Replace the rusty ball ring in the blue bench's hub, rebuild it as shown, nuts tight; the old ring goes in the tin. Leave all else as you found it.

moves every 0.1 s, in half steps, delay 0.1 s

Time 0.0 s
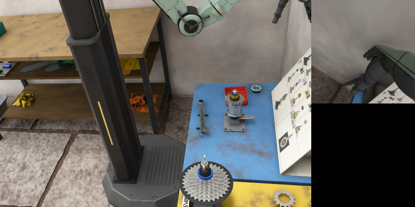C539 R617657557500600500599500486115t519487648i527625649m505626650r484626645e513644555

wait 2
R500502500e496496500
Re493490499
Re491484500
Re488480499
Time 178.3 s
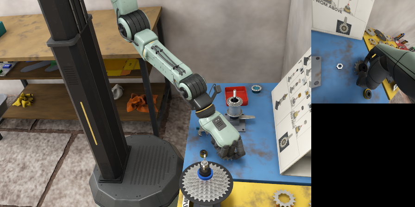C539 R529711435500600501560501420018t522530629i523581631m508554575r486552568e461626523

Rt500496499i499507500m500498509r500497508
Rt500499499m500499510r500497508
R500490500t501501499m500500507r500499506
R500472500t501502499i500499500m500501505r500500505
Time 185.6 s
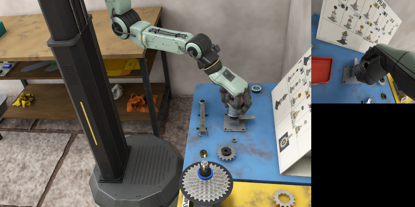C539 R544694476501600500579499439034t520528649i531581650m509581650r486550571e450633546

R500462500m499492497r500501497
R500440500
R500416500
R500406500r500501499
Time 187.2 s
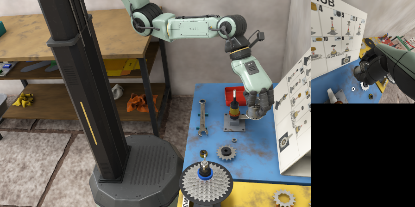C539 R556678447500600500531500405032t520529648i531578649m508582650r486551567e474623528

R500600496
R500596500
R499588503
R499572503
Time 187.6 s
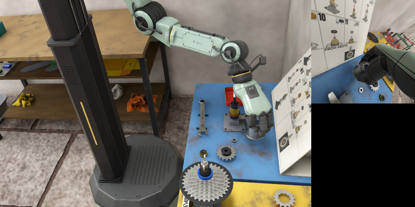C539 R556697446500600500529500404032t520529648i531578649m508582650r486551567e476622526

R497550504
R499528503t499514497m500490496
R498516501
R498510501
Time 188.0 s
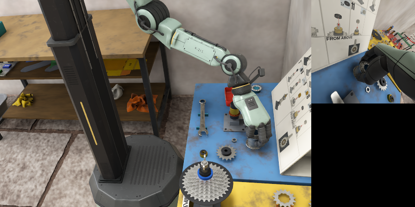C539 R557706446501600499529499404032t520529648i530578649m508582650r486551567e479621525

hold
hold
R498510501t499512498i500498500m500492498
Rt500504499i500499500m500497499
Rt501500500i500501500m500501500
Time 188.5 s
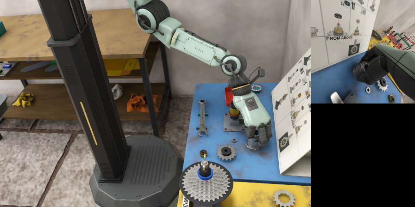C539 R557707446501600498529498404032t520528648i531578649m508582649r486551567e479620524

Rt500499500
Ri500501500m500501500
Rt500499500i500501500m500501500
Rt500497500i500503500m500502500
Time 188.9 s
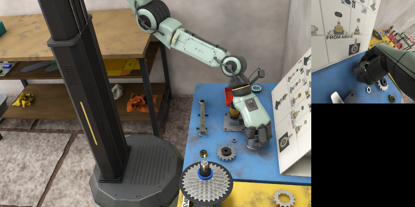C539 R557708446501600499530499404036t520527648i531579649m508584649r486551567e479620524

Rt500493500i500510500m500507500r500499503
Rt499491500i500516500m500511500r500499506
Rt499490500i500516500m500511500r500499507
Rt500494500i500509500r500499507
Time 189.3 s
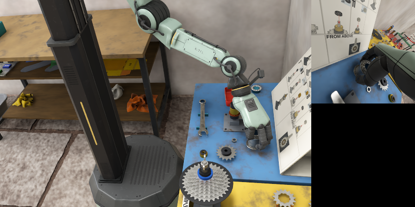C539 R556708447501600499530499404053t520520649i531592649m508592650r486550571e479620524

Ri500503501r500499506
Rr500499505
Rr500499503
Ri500499500
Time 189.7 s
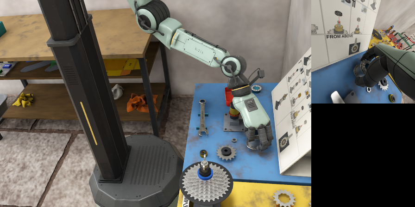C539 R556708447501600499530499404063t520515648i531597650m508597650r486549579e479620524

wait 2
R500498500
R500496500
R500494500
R500492500
R498476501
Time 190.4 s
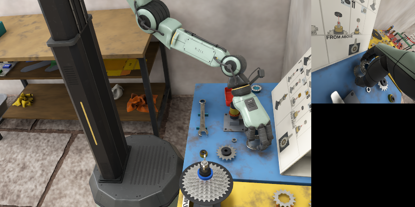C539 R556707446501600499530499404063t520515648i531597650m508597650r486548580e479620524

R498454501
R500426500
R500408500
R500398504501498502500
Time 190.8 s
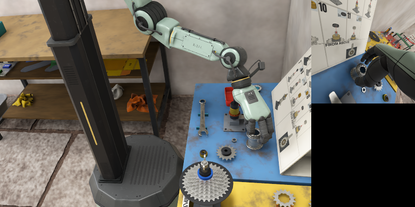C539 R556697446501600499530499404063t520515648i531597650m508597650r486548580e476622527

R497398508501494502500
R491408522501486502500
R485420537500478500500
R476446555500468500500
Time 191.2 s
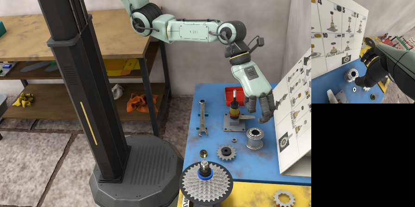C539 R555675449501600499535499406063t520515648i531597650m508597650r486548580e472625529

R468474570501458502500
R463494583501450502500
R461502588502446499500
R467510577502454499500
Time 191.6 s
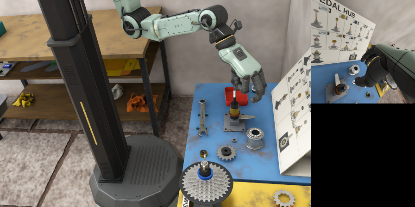C539 R548668466501600498565498424063t520515648i531597650m508597650r486548580e457632541

R476520555500466500500
R487542529503482501500
R496562509503494501500
R500578500
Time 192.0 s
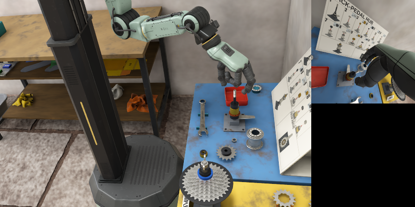C539 R543674476501600499579498439063t520515648i531597650m508597650r486548580e450633546

R500588500
R499574503
R499552503
R500534500
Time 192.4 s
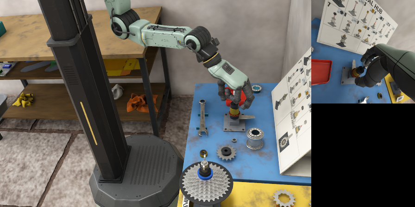C539 R543689476501600499580499440063t520515648i531597650m508597650r486548580e450633546

R500524500
R500514500
hold
hold
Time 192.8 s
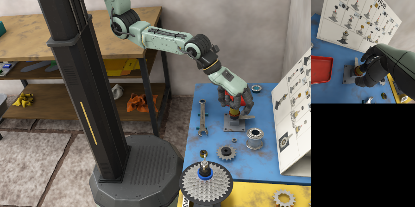C539 R543695476501600499580498439063t520515648i531597650m508597650r486548580e450633546

Rt499502500i500499500m501499500
Rt499505500i500495500m501496500
Rt500508500i500492500m500492500
Rt500511500i500489500m500490500
Rt500511500i500489500m500489500
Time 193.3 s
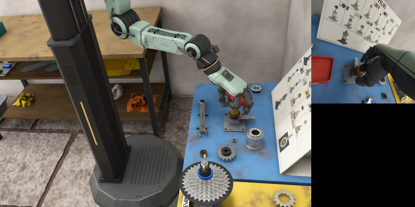C539 R543695476501600499580498439055t519519649i531592650m508593650r486548580e450633547

Rt500510500i500489500m500489500
Rt500509500i500489500m500489500
Rt500509500i500494500m500490500
Rt500499500i500499500m500500499
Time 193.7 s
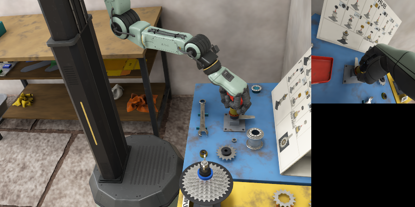C539 R543695476501600499580498439027t520532649i531578650m508579650r486548580e450633546

Rt501504498i499497498m500499498r500500498
Rt501512496i499494498m499495497r500500496
Rt501516495i499491497m499492497
Rt501512497i499493498m500494498r500500496
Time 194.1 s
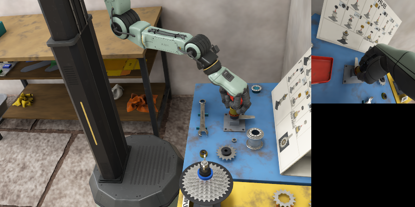C539 R543695476501600499580498439026t520533648i531578650m508579649r486548578e450633546

Rt501513497i499491498m500492498r500500497
Rr500500497
Rt501514497r500501497
hold
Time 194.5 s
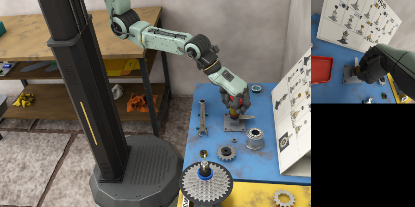C539 R543695476501600499580498439024t520534648i531577650m508578649r486549573e450633546

Rt501515496r500501497
R500494500t501516496m500492497r500501497
R500486500r500501497
R500470500r500501498
